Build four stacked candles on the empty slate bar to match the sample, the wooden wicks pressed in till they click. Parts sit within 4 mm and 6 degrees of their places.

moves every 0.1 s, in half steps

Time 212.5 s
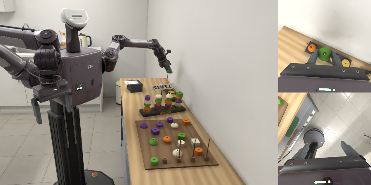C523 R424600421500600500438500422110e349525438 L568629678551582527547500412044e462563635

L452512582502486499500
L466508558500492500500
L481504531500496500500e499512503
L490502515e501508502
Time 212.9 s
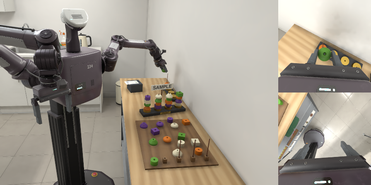C523 R424600421500600500438500422110e349525438 L560632691549582530553500415044e460565636

L495498507500498500500e502500499
L495498503e502498499
Le500502500
hold
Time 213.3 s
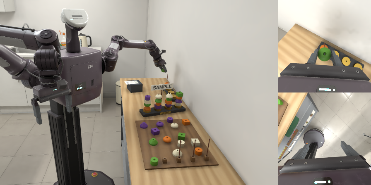C523 R424600421500600500438500422110e349525438 L560632692548582531553500415044e461565636

hold
hold
L511500508
L526502518
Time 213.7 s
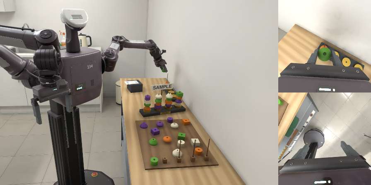C523 R424600421500600500438500422110e349525438 L562632693548582531553500415044e462565635

L538508527
L542512527
L531516519
L513518511
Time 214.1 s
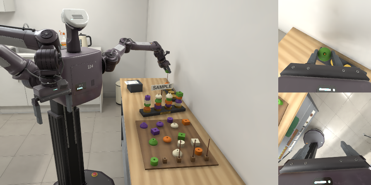C523 R424600421500600500438500422110e349525438 L570636698548582530553500415044e475568633

L500524504
L496534500
L497552499
L497570499
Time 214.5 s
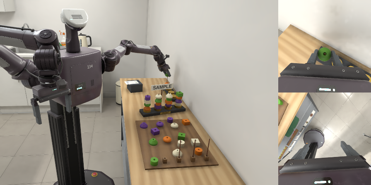C523 R424600421500600500438500422110e349526438 L570646699548582531553500415044e476572634

L497572499
L497562499
L496540500
L496522497
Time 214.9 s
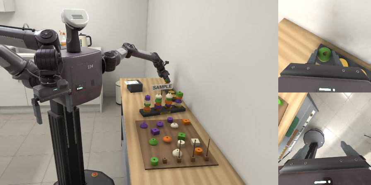C523 R424600421500600500438500422110e349526438 L570658699549582531553500415044e479577633

L496508497
hold
L497502499
hold
L497502499500500500515
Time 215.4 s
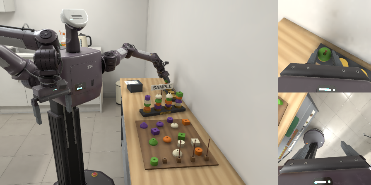C523 R424600420500600500438500422110e349525438 L570659699549582531553500416044e479578633

hold
hold
hold
hold
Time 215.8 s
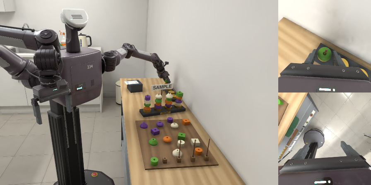C523 R424600421500600500438500422110e349525438 L570659699549582531553500415059e479578633

hold
L497492499
L496478500
L496458497e492490502
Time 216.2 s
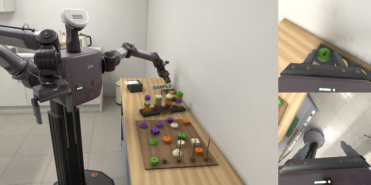C523 R424600421500600500438500422110e349526438 L570656699549582531554500416059e478577633

L497432490500502500500e486478503
L497410483500504500500e479464503
L499402469500510500500e476458502
L501404453500514500500e473460501
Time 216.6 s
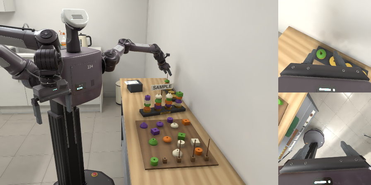C523 R424600421500600500438500422110e349526438 L570637694550582528549500413059e473570634

L505416435500518500500
L506428421500522500500
L507442409498524501500
L507454402498528501500
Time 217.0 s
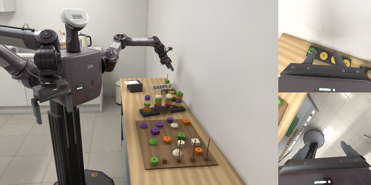C523 R424600421500600500438500422110e349525438 L572623676554582520534501406059e466562634

L507468398499530498500
L507476393499530498500
L508484390498530501500e487500501
L508490390498530501500
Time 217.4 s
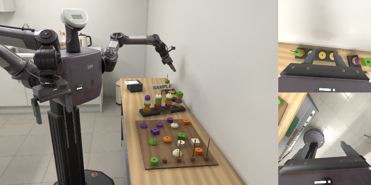C523 R424600421500600500438500422110e349525438 L574618652557582507511501401059e461560634

L508496390498532501500
L505500390500532500500
L505506390499530498500
L506510391497530499500
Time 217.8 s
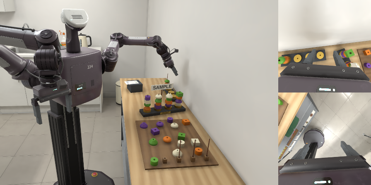C523 R424600421500600500438500422110e349525438 L576619628557582494488500401059e461560634

L506514391498530501500e522512502
L504518392500530500500e526514502
L505522394500530500500e528514501
L503524395500530500500
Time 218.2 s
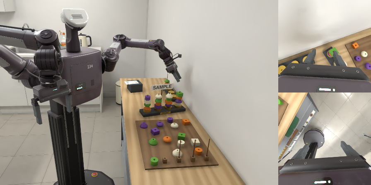C523 R424600421500600500438500422110e349525438 L577624604554582481466500406059e466562634

L503526395500530500500
L504528397499530498500
L504530397499528498500
L502530396500528500500
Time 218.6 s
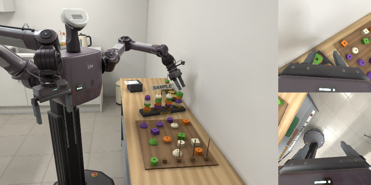C523 R424600421500600500438500422110e349525438 L579631581548582469446501416059e475565633

L502530396498530501500
L503530398500530500500
L503528398500528500500
L503528398500528500500
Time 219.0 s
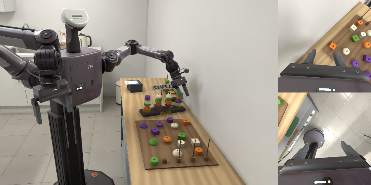C523 R424600421500600500438500422110e349525438 L580638558540582459428500430059e488570629

L503530398500528500500
L500530397499530498500
L501530399499530498500
L503528398500528500500
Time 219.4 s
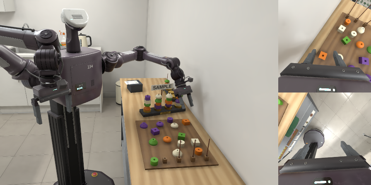C523 R424600421500600500438500422110e349525438 L581645535530582451415500448059e502580620

L502528396500528500500
L501528399500528500500
L501530399500528500500e553540427
L501528399499528498500
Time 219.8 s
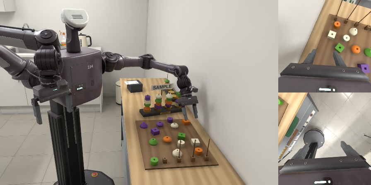C523 R424600421500600500438500422110e349526438 L581652513518582446405500468059e515590605

L501528399499530498500
L500530402500528500500
L502528405500526500500
L501524415499524498500
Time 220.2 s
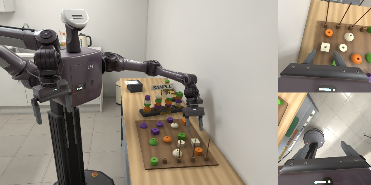C523 R424600420500600500438500422110e349526439 L582659491506582443401499489059e524596585

L499516441499518498500
L499508469502510499500
L498502488
L497500495499502498500
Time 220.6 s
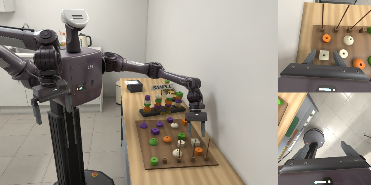C523 R424600420500600500438500422110e349526439 L582661484502582443400500496059e526597575

hold
hold
hold
L498512501500500500492
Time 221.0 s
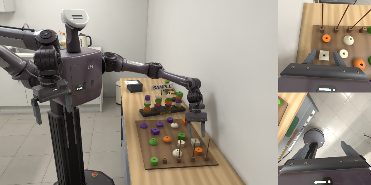C523 R424600420500600500438500422110e349526439 L582661484502582443400500497059e526597575

L498526501
L497538504
L497542504
L497536504
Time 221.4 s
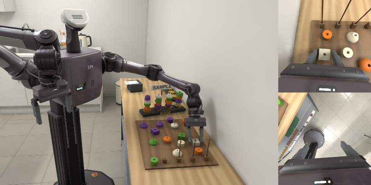C523 R424600420500600500438500422110e349526439 L582670484502582443400500497051e526600574

L498522501
hold
hold
L497498502
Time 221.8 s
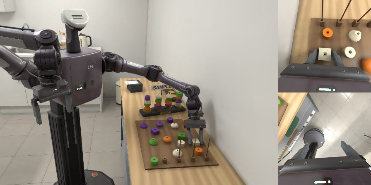C523 R424600420500600500438500422110e349526439 L582672484502582443400500497051e526601573

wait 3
L498498501500500500460
L498498501500500500460
L497498499500500500460
hold
